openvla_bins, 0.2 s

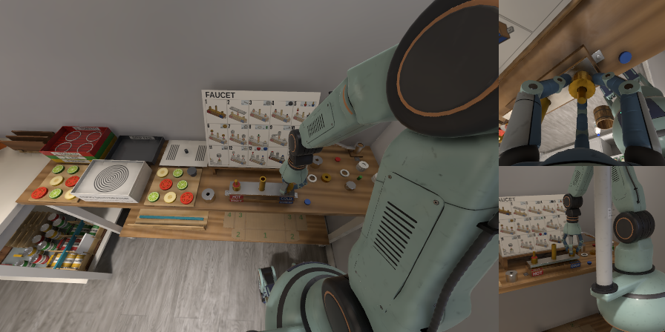R 152 77 677, 0 57 82, 38 76 -53, 37, tips 0 -27 147, 24 13 147, -22 13 147. Base. Camera 689, 0 -57 -82

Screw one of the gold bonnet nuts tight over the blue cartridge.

128 128 128 128 128 128 82 128 124 128 131 129 128 125 130 128 128 128 128
